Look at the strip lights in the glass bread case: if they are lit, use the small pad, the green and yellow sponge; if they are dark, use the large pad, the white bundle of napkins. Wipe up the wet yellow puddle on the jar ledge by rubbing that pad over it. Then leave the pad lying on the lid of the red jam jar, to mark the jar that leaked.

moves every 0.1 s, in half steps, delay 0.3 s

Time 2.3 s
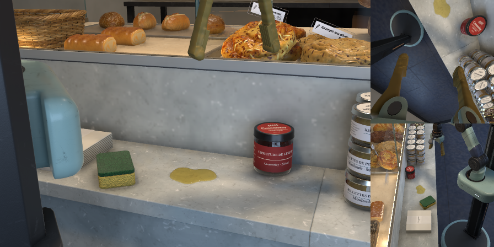C519 R517529399500600500592500539100e471457382

hold
R492504505500506500500
R475512514503518499500
R462520522503528497500
R454524528505534498500
R450526531505536498500
R450528531504538500500
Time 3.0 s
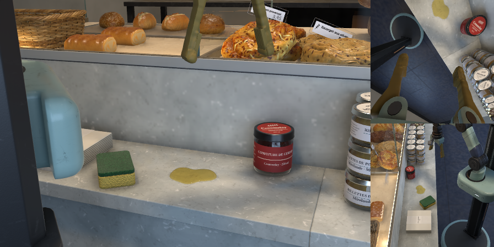C519 R513532402501600501596499528100e468456383

R450528531504538500500
R450528531507538498500
R450528531507538498500
R452528531504538500500
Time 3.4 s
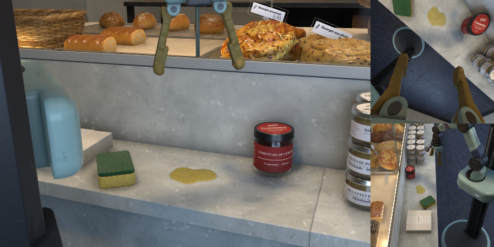C519 R502538408504600503600496501100e462453384

R453528529504538500500
R453530529507538498500
R453532529507538498500
R452532531504538500500
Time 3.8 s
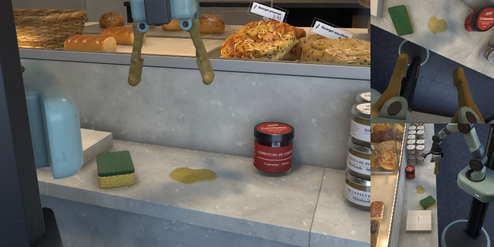C519 R492544415507600505596495473100e458452386

R452532531504538500500
R455534530507538498500
R455536530507538498500
R455536528506538500500
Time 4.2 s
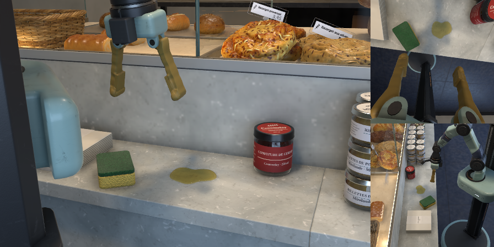C519 R482550421511599507585494448100e455453391

R455538528504538500500
R457540529505538498500
R459542530507538498500
R462544527507538498500
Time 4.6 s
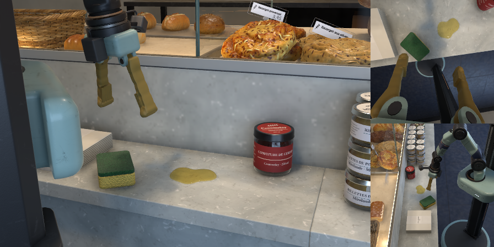C519 R472558427514599507567495426100e453456399

R468550524506538500500
R473554522504540500500
R482550519504536500500
R491542512505528498500
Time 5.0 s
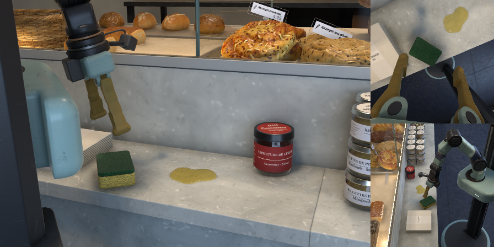C519 R464568433518598506544498410100e449463409

R498528506504518500500
R501514503
hold
hold
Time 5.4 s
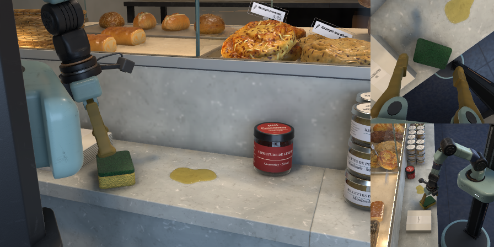C519 R462577436520598505525499403100e447471416

R502502501500502500500
R507512503
R516522504500504500500
R516528504
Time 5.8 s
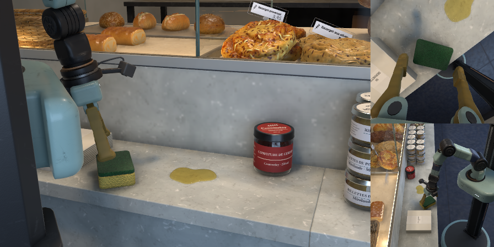C519 R462578436520598505524500403100e447472416

R509530503
R505530504
R506530502
R506526502
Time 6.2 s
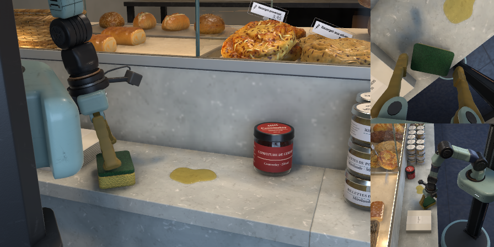C519 R465583437520598504522500402100e450477419

R506518502
R502510501
hold
hold
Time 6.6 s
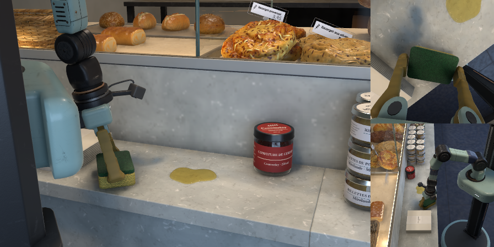C519 R466589437520598504522500402100e451482421

R500498500500500500490
R502500501500500500490
R502500501500500500484
R500500500
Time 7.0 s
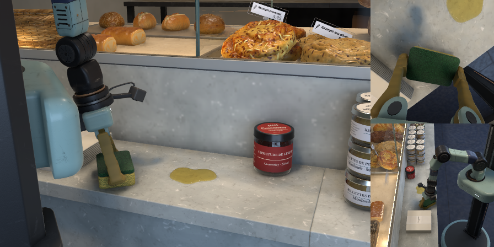C519 R466589437520598504522500402100e451482421

hold
hold
hold
hold
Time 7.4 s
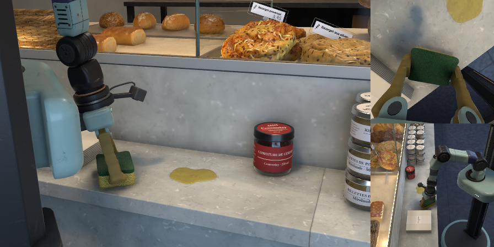C519 R466589437520598504522500402085e451482421

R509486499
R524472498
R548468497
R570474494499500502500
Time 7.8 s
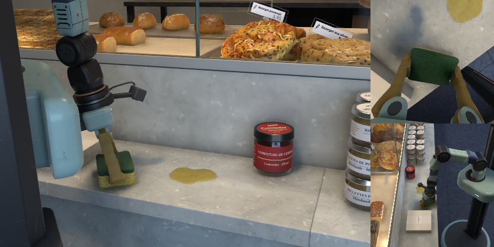C519 R466588437520598504522500402085e451481420

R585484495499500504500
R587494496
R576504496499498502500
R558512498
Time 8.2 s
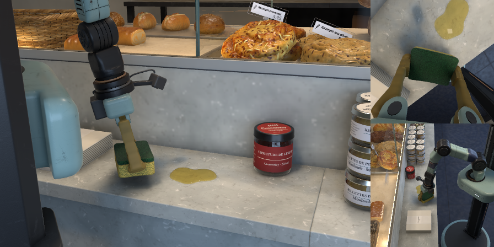C519 R480583436518598504522500402089e461478415

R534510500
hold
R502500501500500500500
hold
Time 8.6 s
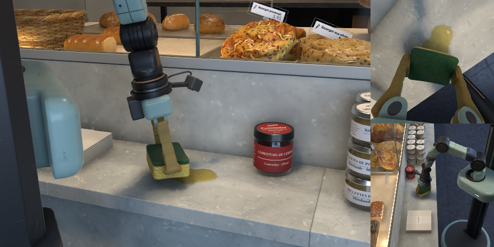C519 R492584435517598504523500403089e468481413

R500500500
hold
R500502500
R500516500
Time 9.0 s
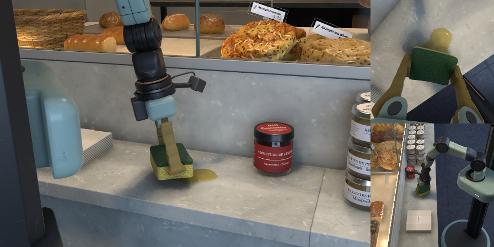C519 R492584435517598504523500403085e469481413

R500528500
R502530501
R504522501
R509512503
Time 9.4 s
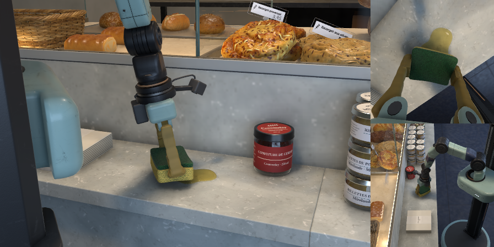C519 R492587435517599504523500403085e469484413

R516506504
R525504507
R531504507
R535502509
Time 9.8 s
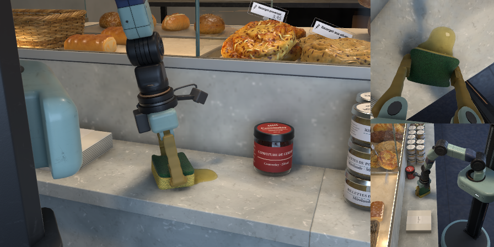C519 R494590435517598504523500403085e470487414

R535498509
R537482509
R541466509
R563476515
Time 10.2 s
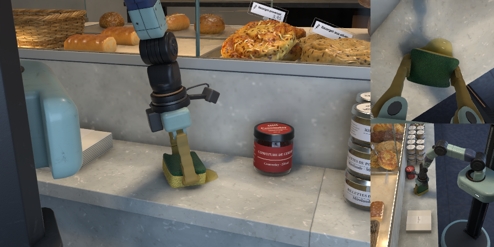C519 R500590437517599504523500403085e473489413

R578500518
R557522513
R523532506
R496522500
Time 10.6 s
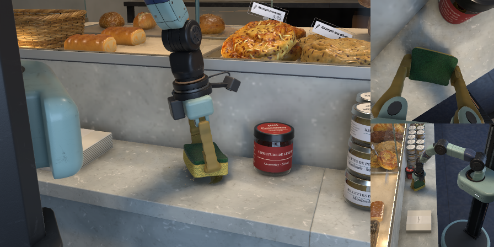C519 R512586440516599504523500403085e477494410

R482508497
R470504495
R462504499
R455504507
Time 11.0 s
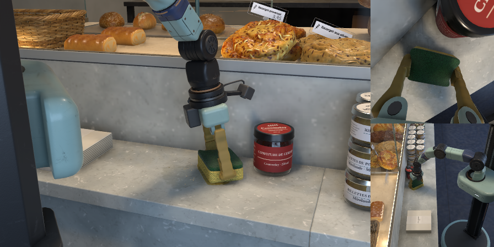C519 R514590440517598504523500403085e477498410

R451504512
R449504506
R449504498
R458502482
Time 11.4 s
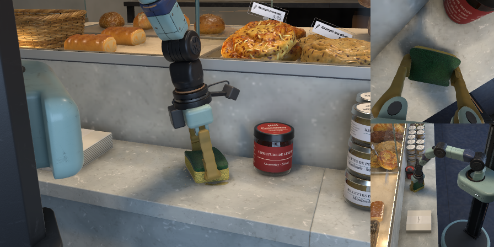C519 R506590441517598504523500403085e474494413

R471502468
R492504459
R513504458
R531502473
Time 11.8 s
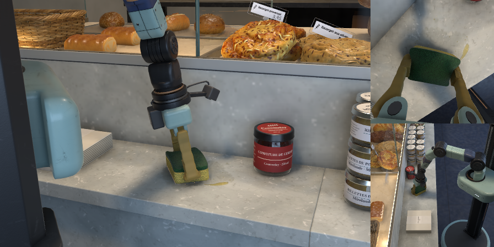C519 R498590439517598505523501403085e471489414

R541502492
R549504505
R551500512498500499500
R538480512499496497500
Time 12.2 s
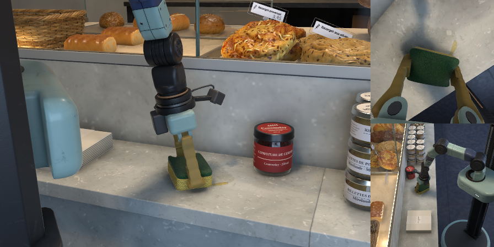C519 R503590433517598505523501403085e475489410

R524458509501490496500
R521438506502480494500
R522428504503470493500
R524424505503464491500
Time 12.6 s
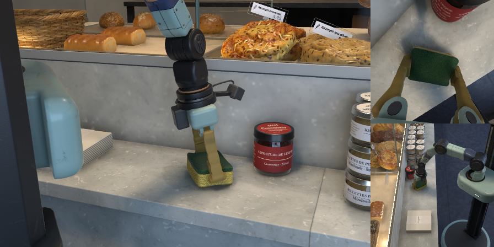C519 R511586436518598505526500403085e477489409

R526426505505464491500
R526432505505464491500
R522442504503466491500
R514464503502480494500
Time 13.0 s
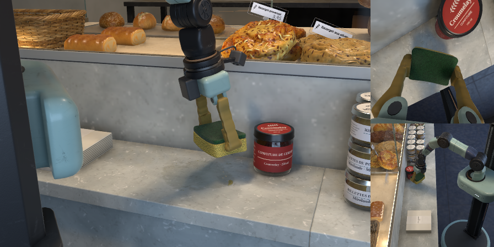C519 R516570436521597513548501412085e476478404

R504488501501492498500
hold
hold
hold
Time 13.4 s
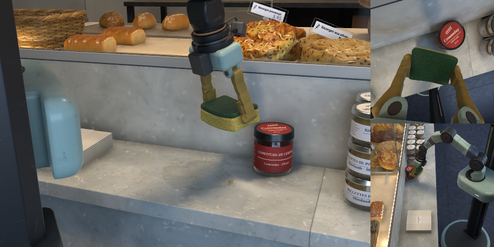C519 R519562437523596518562500421085e475473401

hold
hold
hold
hold
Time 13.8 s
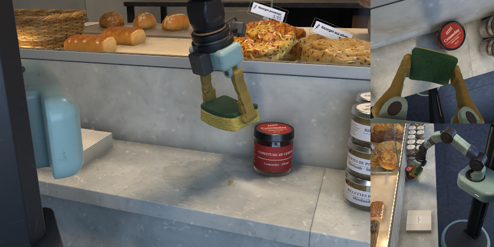C519 R519562437523596518562500421085e475473401

hold
R520492503503486497500
R540486506507472494500
R557488506508466495500
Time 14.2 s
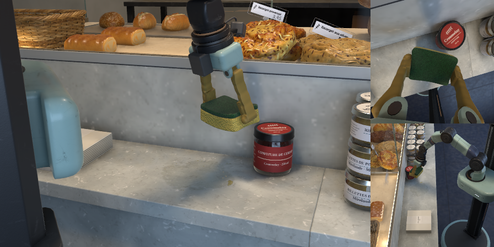C519 R519562437523596518562500421085e475473401

R567494508509464493500
R569506509507464492500
R562518510507466492500
R543526512507474494500
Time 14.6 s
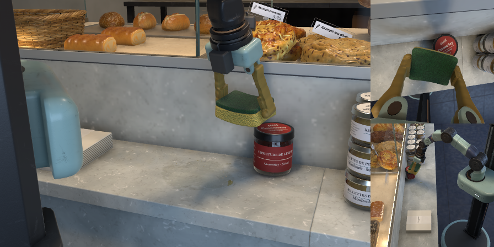C519 R530560438521594528578501437085e481478398

R524530511504484495500
R512528509
R504522506
hold
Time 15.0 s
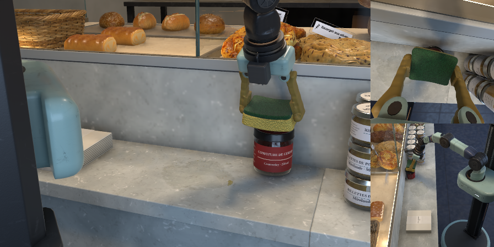C519 R539565441518592536588500453085e487492397

R502504501
hold
R500502500
hold
